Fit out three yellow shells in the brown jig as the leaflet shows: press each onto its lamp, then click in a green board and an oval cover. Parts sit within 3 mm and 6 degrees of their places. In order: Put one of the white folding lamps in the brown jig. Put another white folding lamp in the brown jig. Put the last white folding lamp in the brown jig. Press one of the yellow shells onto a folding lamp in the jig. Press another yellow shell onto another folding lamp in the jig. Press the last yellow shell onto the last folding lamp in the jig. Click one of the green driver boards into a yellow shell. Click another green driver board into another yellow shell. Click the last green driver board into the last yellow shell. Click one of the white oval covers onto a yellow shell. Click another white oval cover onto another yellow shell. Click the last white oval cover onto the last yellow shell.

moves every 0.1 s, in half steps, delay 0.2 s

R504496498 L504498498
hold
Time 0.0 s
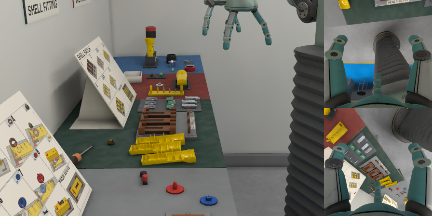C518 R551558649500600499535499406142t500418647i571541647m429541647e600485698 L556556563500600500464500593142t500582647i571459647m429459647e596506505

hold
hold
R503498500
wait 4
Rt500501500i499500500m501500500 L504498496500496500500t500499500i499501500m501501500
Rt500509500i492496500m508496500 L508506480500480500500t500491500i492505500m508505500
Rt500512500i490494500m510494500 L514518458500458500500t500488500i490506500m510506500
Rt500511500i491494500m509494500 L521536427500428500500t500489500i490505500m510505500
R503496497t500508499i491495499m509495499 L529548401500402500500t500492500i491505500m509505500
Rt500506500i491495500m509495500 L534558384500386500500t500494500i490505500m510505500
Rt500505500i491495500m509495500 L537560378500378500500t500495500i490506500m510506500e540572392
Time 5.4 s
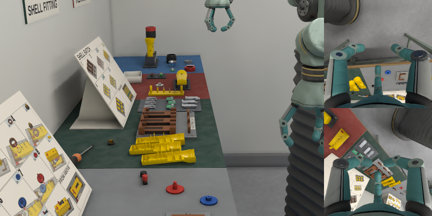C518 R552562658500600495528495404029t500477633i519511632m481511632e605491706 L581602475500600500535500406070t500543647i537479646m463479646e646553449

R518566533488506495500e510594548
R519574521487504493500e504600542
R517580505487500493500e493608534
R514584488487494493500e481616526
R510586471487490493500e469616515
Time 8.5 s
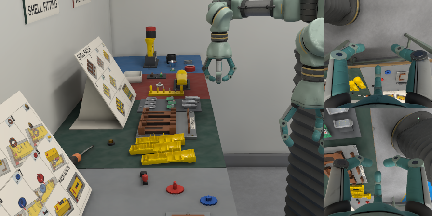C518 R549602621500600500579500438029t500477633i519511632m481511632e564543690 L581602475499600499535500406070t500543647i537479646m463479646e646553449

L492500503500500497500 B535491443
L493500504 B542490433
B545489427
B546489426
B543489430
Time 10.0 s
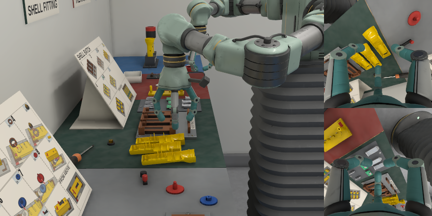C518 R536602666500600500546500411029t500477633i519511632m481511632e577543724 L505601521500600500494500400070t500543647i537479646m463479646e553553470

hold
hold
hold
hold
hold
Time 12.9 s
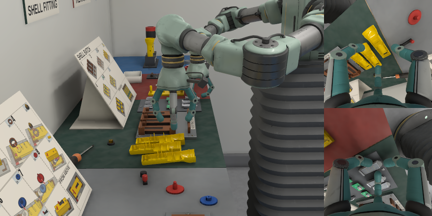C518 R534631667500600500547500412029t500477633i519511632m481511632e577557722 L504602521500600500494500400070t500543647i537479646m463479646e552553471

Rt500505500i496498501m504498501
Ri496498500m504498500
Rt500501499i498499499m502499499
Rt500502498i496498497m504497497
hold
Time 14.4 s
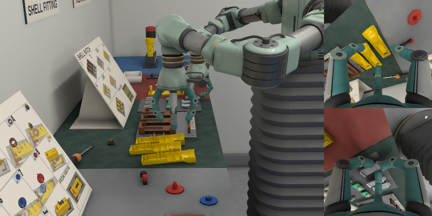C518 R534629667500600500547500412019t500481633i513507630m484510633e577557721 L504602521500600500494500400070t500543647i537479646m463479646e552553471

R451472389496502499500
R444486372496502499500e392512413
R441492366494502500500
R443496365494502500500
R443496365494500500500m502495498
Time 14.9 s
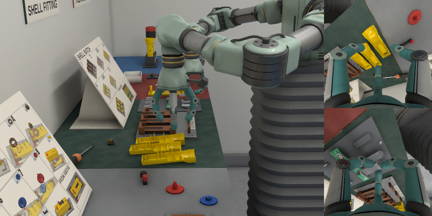C518 R526623650501600498546498411019t500481633i513507630m484510633e564557713 L504602521500600500494500400070t500543647i537479646m463479646e552553471

R440496365494500500500
R440496365494500500500
R440498365494502500500
R441498366494502500500
R441498366493502502500
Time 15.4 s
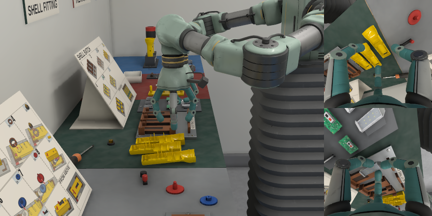C518 R514622622501600494545494411019t500481633i513507630m484510633e546559691 L504602521500600500494500400070t500543647i537479646m463479646e552553471

R441498366493502502500
R441498366493502502500
R441498366493502502500
R443498373
R455512398496500502500
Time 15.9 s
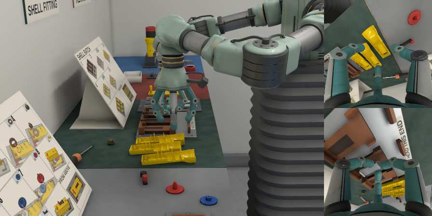C518 R502623595501600490544491411019t500481633i513507630m484510633e535561665 L504602521500600500494500400070t500543647i537479646m463479646e552553471

R471524429496500502500
R486524462
hold
hold
hold
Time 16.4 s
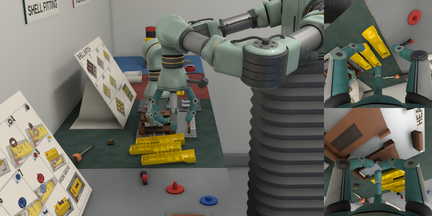C518 R494626577502599488544488411019t500481633i513507630m484510633e533562644 L504602521500600500494500400070t500543647i537479646m463479646e552553471

hold
hold
hold
hold
hold
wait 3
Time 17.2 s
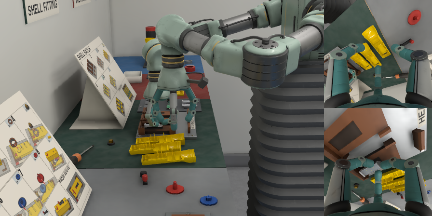C518 R494626577501599487544488411019t500481633i513507630m484510633e533563643 L504602521500600500494500400070t500543647i537479646m463479646e552553471

hold
R502496504
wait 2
R503502503503504500500
R504506501503508500500
R504508501
R504506501
R503504503
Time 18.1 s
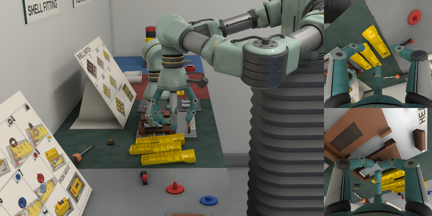C518 R494627577501599488542489410019t500481633i513507630m484510633e533563643 L504602521500600500494500400070t500543647i537479646m463479646e552553471

R503502503
R502502504
R499500507500498500500
hold
Rm502496498
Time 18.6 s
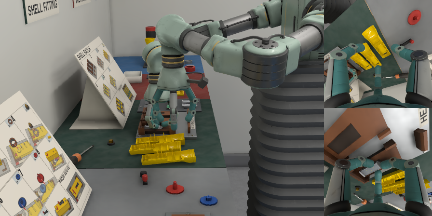C518 R494628577501599489541489409019t500481633i513507630m484510633e533564643 L504602521500600500494500400070t500543647i537479646m463479646e552553471

Rt500501499m500499499
Rt500499500i501500500m499500500
Rt500497500i502501500m498501500
Rt500496500i504502500m497502500
Rt500496500
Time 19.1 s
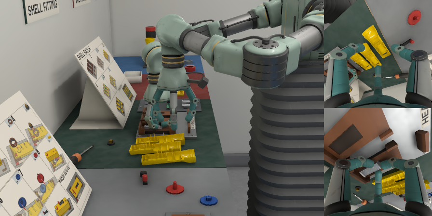C518 R494628578501599489542490410019t500481632i513507630m484510633e533564643 L504602521500600500494500400070t500543647i537479646m463479646e552553471

Rt500498500i504502501m498501500
Ri503502502m499500500
hold
hold
R506478508i501501501
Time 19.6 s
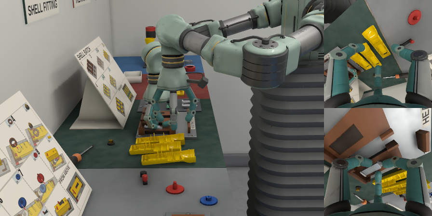C518 R494628578501599489541490410028t500477633i517510631m481512633e533564643 L504602521500600500494500400070t500543647i537479646m463479646e552553471

R511462518
R526458549501498501500
R543468581504496501500
R556484610
R561492622506496500500
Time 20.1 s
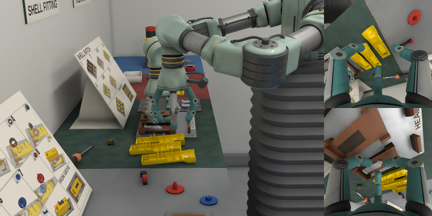C518 R495624582500599489542490410029t500477633i519511632m481512633e533562646 L504602521500600500494500400070t500543647i537479646m463479646e552553471

R564496625
R564498625506496500500
R565498626506496500500
R565498626506496500500
R564496625506496500500
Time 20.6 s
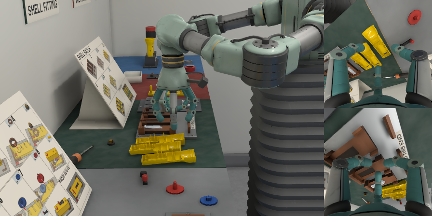C518 R507623606500600493544493410029t500477633i519511633m481512633e537560671 L504602521500600500494500400070t500543647i537479646m463479646e552553471

R564498625506496500500
R564498625507496498500
R564498625
R562498624506498500500
R561496620506496500500
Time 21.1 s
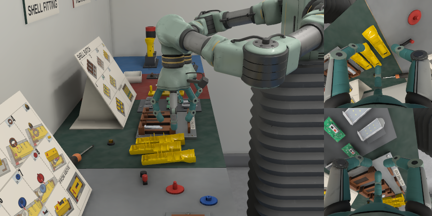C518 R519623631500600497547497412029t500477633i519511633m481512633e548558695 L504602521500600500494500400070t500543647i537479646m463479646e553553471

R553498601
R543496581
R526498549
hold
R504498507
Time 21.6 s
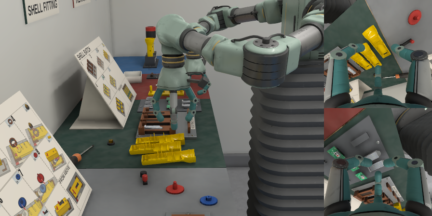C518 R529623652500600499548499412029t500477633i519511633m481512633e563555713 L505602521500600500494500400070t500543647i537479646m463479646e552553471

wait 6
R501498499
hold
hold
R500518500
R500536500503500500500
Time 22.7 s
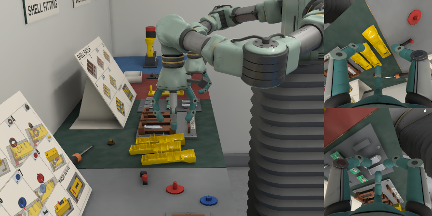C518 R530623654500600499548500412029t500477633i519511633m481512633e566555715 L504602521500600500494500400070t500543647i537479646m463479646e552553471

R500548500
R500544500
R501528501500500500500
hold
R503502500
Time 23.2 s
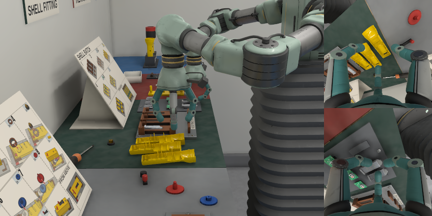C518 R530630654500600501548500412029t500477633i519511633m481512633e565558713 L504602521500600500494500400070t500543647i537479646m463479646e552553471

Rt500505500i497498500m504497500
Ri496497500
Rt500505500m504497500
Rt500500499i499499499m502499499
Rt500502498i497498498m504497497
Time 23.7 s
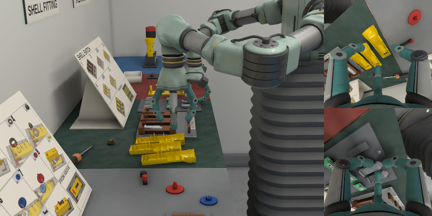C518 R530631654500600500548500412022t500481633i516509633m483510633e566559713 L504602521500600500494500400070t500543647i537479646m463479646e552553471

hold
Rt500503499i497498499
hold
Ri498499499m503497498
Rt500502499m502498499
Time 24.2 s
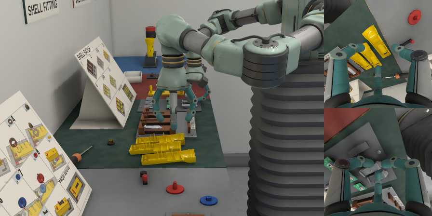C518 R530631654500600500548500412020t500481632i515508632m484510633e566559713 L504602521500600500494500400070t500543647i537479646m463479646e552553471

hold
Ri499499499
hold
R500488500
R500468500
R491452483499500501500
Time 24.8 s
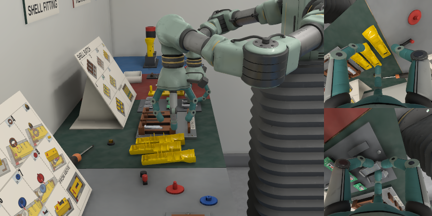C518 R530631654500600500548500412020t500481633i515508632m484510633e566559713 L504602521500600500494500400070t500543647i537479646m463479646e552553471

R474450454497500500500
R456460421494502500500
R441476399493502499500
R432488388493504499500
R431494384493504499500
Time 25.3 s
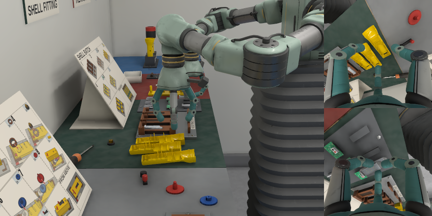C518 R525623647500600498548499412020t500481633i515508632m484510633e561557710 L505602521500600499494499400070t500543647i537479646m463479646e552553471

R431496384493504499500
R432496385493504502500
R432498385493502502500
R432498385493502502500
R432498385492502500500
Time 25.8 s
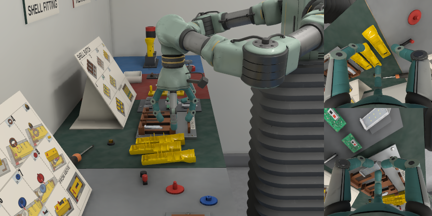C518 R511623623501600494546494411020t500481633i515508632m484510633e546559691 L504602521500600500494500400070t500543647i537479646m463479646e552553471

R432498385492504500500
R443506400
R458520425494502500500
R476524456m502497499
R489520482m501497499
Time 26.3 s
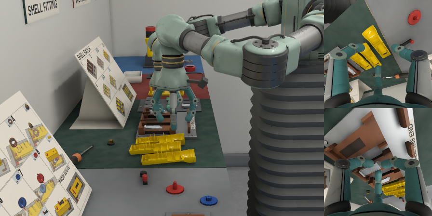C518 R498623600502599489544490411020t500481633i515508632m484510633e536561668 L504602521500600500494500400070t500543647i537479646m463479646e552553471

hold
Ri499499499
hold
hold
hold
hold
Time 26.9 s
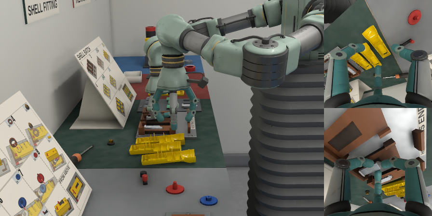C518 R495627596502599488544488411020t500481633i514508631m484509633e535563661 L504602521500600500494500400070t500543647i537479646m463479646e552553471

hold
hold
hold
R504496504
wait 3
R501500501500500503500
R501504501500498506500
R503506503
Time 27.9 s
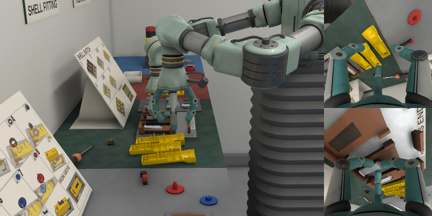C518 R496626596502599488544488411020t500481633i514508631m484509633e535563662 L504602521500600500494500400070t500543647i537479646m463479646e552553471

R503506503
R503504503
hold
R500500506
R499498507500498500500
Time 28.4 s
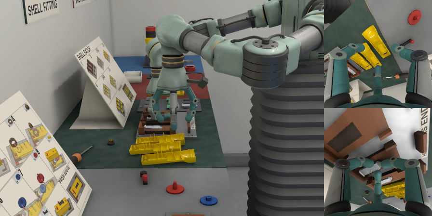C518 R495628597499599488545490411020t500481633i514508631m484509633e536564662 L504602521500600500494500400070t500543647i537479646m463479646e552553471

R499498507
Ri500499500
Rt500501500m501499500
Rt500499500i501501500m499500500
Rt500497500i502502500m498501500
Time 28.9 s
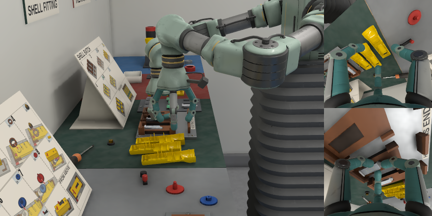C518 R495628597500599488546490412020t500481633i514508631m483509633e536564663 L504602521500600500494500400070t500543647i537479646m463479646e552553471

Rt500496500i503502500m497502500
hold
Rt500499500i503502501
hold
Rm500500499
